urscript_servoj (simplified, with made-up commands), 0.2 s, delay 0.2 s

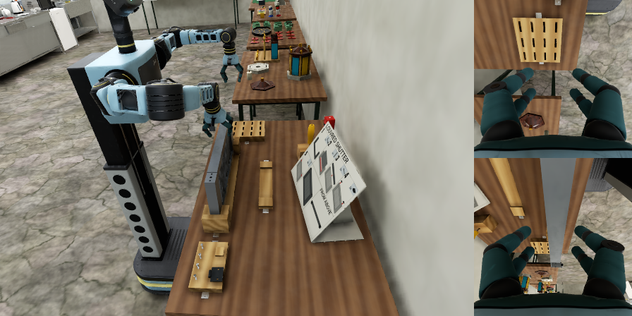R joints 104 38 -114 126 -90 49 86, 356 -17 290, 3 36 -93, -100 1 -3, 63, tips 19 -40 131, 19 40 131, -19 39 131, -19 -39 131. L joints 106 98 -104 113 88 -92 16, 365 460 329, 1 0 -100, -100 -1 -1, 57, tips 18 36 131, 19 -37 131, -19 -36 131, -19 36 131. Torso joints 801. Base. Camera 562 -1030 892, -11 80 -59, 99 9 -8
right: servoj([1.8189, 0.6566, -1.9965, 2.2019, -1.5794, 0.8619, 1.5073])
right: rq_move(110)
right: set_thumb([0.019, -0.040, 0.131])
right: set_index([0.019, 0.040, 0.131])
right: set_middle([-0.019, 0.039, 0.131])
right: set_ring([-0.019, -0.039, 0.131])
left: servoj([1.8514, 1.7160, -1.8230, 1.9793, 1.5358, -1.5995, 0.2728])
left: rq_move(126)
left: set_thumb([0.018, 0.036, 0.131])
left: set_index([0.019, -0.037, 0.131])
left: set_middle([-0.019, -0.036, 0.131])
left: set_ring([-0.019, 0.036, 0.131])
set_torso([0.801])
set_base([0.000, 0.000, 0.0000])

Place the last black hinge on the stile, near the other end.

right: servoj([1.8602, 1.0997, -2.0699, 2.2800, -1.4628, 0.9755, 1.0897])
right: set_ring([-0.019, -0.040, 0.131])
left: servoj([1.8524, 1.7154, -1.8217, 1.9781, 1.5358, -1.6020, 0.2722])
left: rq_move(125)
left: set_thumb([0.018, 0.037, 0.131])
left: set_middle([-0.019, -0.037, 0.131])
left: set_ring([-0.019, 0.037, 0.131])
set_base([0.000, 0.000, 0.0002])
